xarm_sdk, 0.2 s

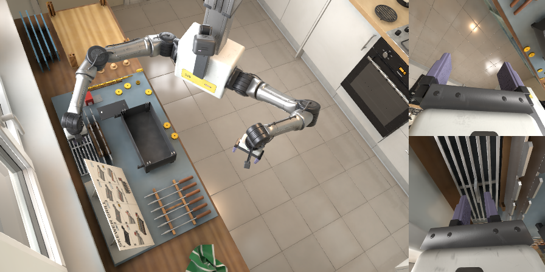R 658 -363 919, 0 0 -100, -82 58 0, 30. L 438 395 1197, 0 0 -100, 0 -100 0, 94. Base. Camera 1155 329 2454, -48 -9 -87, -45 88 16
right.set_servo_cartesian([658.3, -363.3, 918.7, -179.9, 0.2, -125.2])
right.set_gripper_position(271)
left.set_servo_cartesian([438.2, 394.7, 1197.2, 180.0, 0.0, 0.0])
left.set_gripper_position(850)
base.move(0.0, 0.0, 0.0)

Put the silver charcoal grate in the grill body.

right.set_servo_cartesian([657.3, -363.5, 902.7, -180.0, 0.2, -125.2])
left.set_servo_cartesian([438.1, 394.8, 1197.2, 180.0, 0.0, 0.0])
base.move(-0.1, 0.0, 0.0)
